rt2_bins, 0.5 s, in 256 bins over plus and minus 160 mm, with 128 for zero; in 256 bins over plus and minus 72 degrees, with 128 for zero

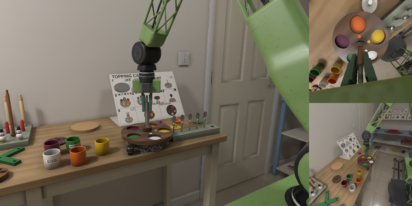R 649 169 138, 0 0 -100, -50 -86 0, 16. Base. Camera -107 529 376, 86 -45 -23, -46 -89 0

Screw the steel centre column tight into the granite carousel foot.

0 128 128 128 128 128 51 255 128 128 128
